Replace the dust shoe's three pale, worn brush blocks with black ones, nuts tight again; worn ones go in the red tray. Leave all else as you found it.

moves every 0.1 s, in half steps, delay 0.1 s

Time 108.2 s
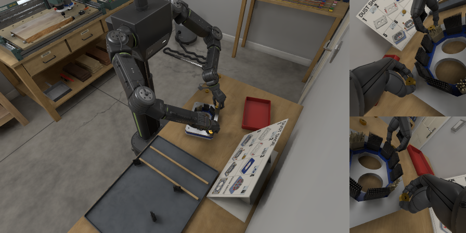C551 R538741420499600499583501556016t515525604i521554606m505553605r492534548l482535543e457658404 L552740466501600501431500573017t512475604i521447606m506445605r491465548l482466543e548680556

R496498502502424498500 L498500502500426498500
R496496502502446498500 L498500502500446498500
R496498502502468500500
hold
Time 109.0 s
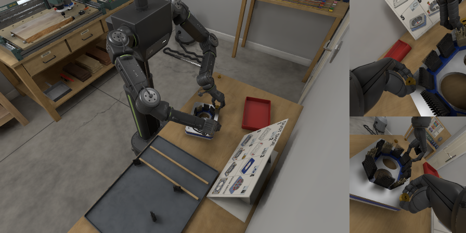C551 R538741420500600500557500582017t514524604i521554606m505554605r491536547l482535543e462663409 L552740466501600501410501545017t513476604i521447606m505445605r492464547l482465543e543685551

Rt500506498i499494498m500497499 Lt502490497i499506498m499506498r500499500
Rt500501500i500499500m500499500 Lt500498500i500501500m500501500r500499500
R498494500500504500500t500499500i500501500m500501500 L498496502500502500500t500501500i500499500m500499500r500501500
R496488500500508500500t500499500i500502500m500502500 L498490502500508500500t500502500i500499500m501498500r500501500
R496482502500516500500t500499500i500502500m500502500 L498484502500516500500t500502500i500498500m500498500
R498476502500530500500t500498500i500502500m500502500 L498476502500530500500t500502500i499498500m500498500
R498474502500544500500t500495500i499505500m500505500r500499502l500500501 L498474502500544500500t500503500i499496500m500497500
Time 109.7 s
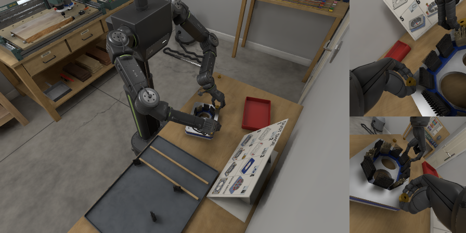C551 R538739420500600500561500579022t514522604i521557606m505556605r491536547l482535543e460661407 L552739466501600501413501549022t512478604i521444606m506442606r492465547l482465543e544684552

R498478502500558500500t499496500r500498503l500499502e473462468 L498478500500558500500t500502500r500500501l500500501e535460529
R498484502500568500500t499497500r500499505l500498505 L500484502500568502500i500497500l500501503
R498488502500574500500i499500499 L500488502500574502500t500501500r500501504
R498490502500576498500r500500502 L500492502500574502500l501501504
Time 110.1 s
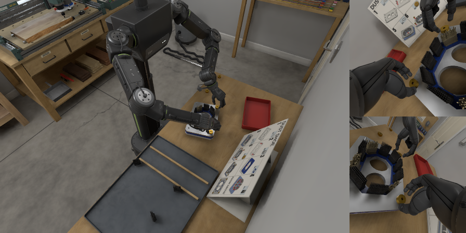C551 R538737420499600499582501557030t513518604i520562606m505561605r492534551l482533546e456655402 L552736466502600501431500572028t512480604i520441606m506440606r492465548l482466545e549678557

R496492504502572498500r500500502l501500501e512442488 L500492502500572502500r500499504l500500503
R494492508504568498500l501500501e494484492 L502494502500568502500m500501499r500500504
R494494510504566498500r500500502l500500501e472528497 L500494502500566502500r500500504l500500501
R496494506502566498500l500500501 L500496502500564502500l500500501
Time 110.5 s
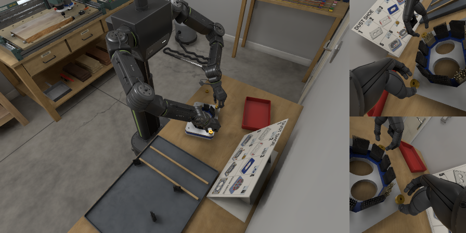C551 R538736420499600500597501522030t513518604i520561605m505561605r492534554l482533548e455649400 L552736466501600502463499593028t512481604i520440606m506440605r492466554l481466548e554671559

R500494500500568498500r500500501l500500501 L500496502500566500500
R502496498498582498500r500500501 L498498502500578502500
R502500496498596498500 L500500502500594502500l501501501
R500502498498610498500 L504502502502606502500
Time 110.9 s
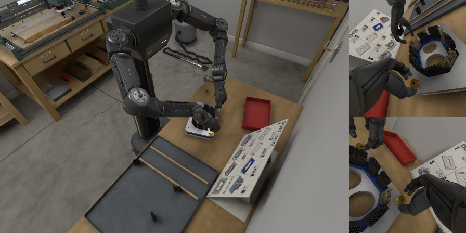C551 R538735421499600501599502485030t513518604i520561605m505561605r492534555l482533549e451659402 L552736466501600502500498600028t512481604i520440606m506441605r492466555l481466549e559662557

R500506498498622498500e533556541 L508504500500616502500
R500510500498628498500 L504504496498622502500
R498516502498602498500e553538547 L498510496496600504500
R498522502496564498500e539528535 L494516496496564504500
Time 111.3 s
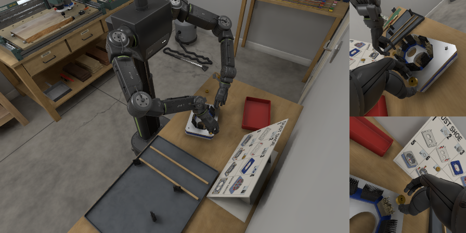C551 R538737420500600501571501430030t513518604i520561605m505561605r492534555l482533550e456667408 L553737467503600503557496582028t512481604i520440606m506441605r492466555l482467550e559661548

R496522502 L494520498
R496520502t500502500m500498500 L496516500t500499500i500504499m500501500
Rt500505500i500496500m500495500 L496512500t500495500i500507499m500504500
R498506502m500495500 L496506500
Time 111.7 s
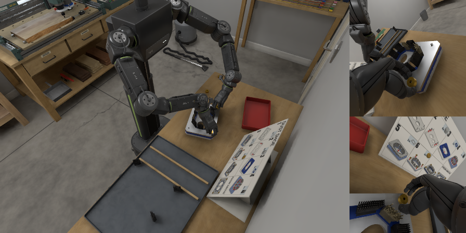C551 R538740420500600500556500417029t513519604i520561605m505560605r492534555l482533550e459669411 L553740466502600501572498569026t512480604i520442605m506442605r492466555l482467550e557664545

Rt500504500m500495500 L496502500500500500500t500496500i499505500m500504500
Rt500504500i500497500m500495500 Lt500501500i499500500m500499500
R498500500500490500500t500499500i500497500m500495500 L498500500500490500500t501494498i499502499m499502499r500500499
R498498500500474500500i500496501m500499500 L498500500500474500500t501487496i499505498m499504498r500500497l500500498
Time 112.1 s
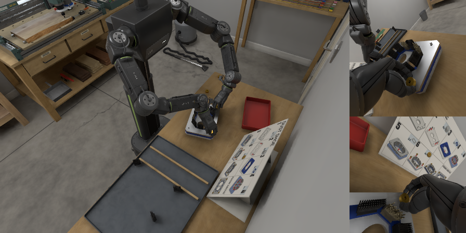C551 R538741420500600500556500417020t513523605i520556605m505554606r492534555l482533550e459669411 L553740466501600501572498569021t512478604i520445605m506444605r492466555l482467550e557664545

R498498500500448500500 L498500500500450500500t502482495i499508498m499507498
R498498502500424500500t500503500i500500499m500498499 L498500502500424498500t501488497i499505499m500504499l501500498e515474534
R498500502500406500500t501508498i500498498m500495498r500500499 L498500502498408498500i499506499m500505499r500500498l501500498
R498498502502398500500t501512497i499495498m500493497r500500497l501500498e475452464 L498500502498398498500t501487496i499507498r500500498e509484536
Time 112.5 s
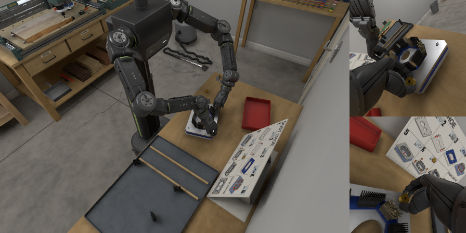C551 R538741420500600499576500435020t513522605i520556605m505553606r492534555l482533550e455666407 L553741466502600502551497586018t513476604i520446605m505445605r492466553l483467547e559661550

R498498502502394500500t501513496i499493498m500492497 L496500502496396500500t501486496i499508498m500507498r500500498l500500498
R498498502502394500500t500513496i499491498m500491497 L496498500494396500500t501485495i499508497m500507497r500500498l500500498
R498498502502406498500t501514496r500500498l501500498e528424479 L498498500494406498500r500500498
R498498504502422498500t501515495i499490497m500490496r500500498 L500498500494420498500i499507498r500500498l500499498
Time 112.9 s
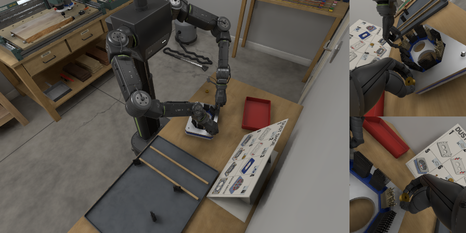C551 R538741420499600500599501486017t513525604i520555605m505553605r492534553l483533548e454657402 L552741466501600503500497600017t510475604i520448605m505445605r492466550l482467545e557666556

R498498504502438498500i499491497r500500498l500500498 L502498500496434496500
R500498506500446498500r500500498l500500498e599398526 L502498502496444498500
R502496500498456496500e615392546 L502498502498452498500t505484495i499506498r500499499l500499499
R500494496498464498500t506517495i499494498r500500498l500501498e585426538 L502498502498460498500
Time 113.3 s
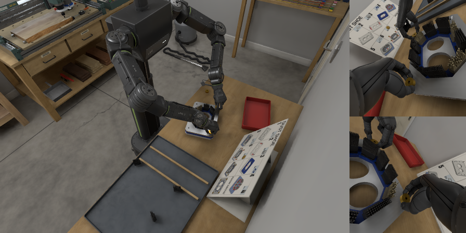C551 R538741421500600501598500522016t509524604i520553604m505552605r492534550l482533545e465643404 L552741466501600501465499594017t510476604i520448605m505446604r492466548l482466543e552673559

R498494494498470500500e551460527 L500498502498466498500
R496496498498472504500 L500498500500472498500
R494498500500472504500m499493497r500501499l500501499e516496512 L498498500500474498500t503487496i498505498m500506498r499499499
R496498500500474504500 L498498500500474498500t502488497i498504499m500505499
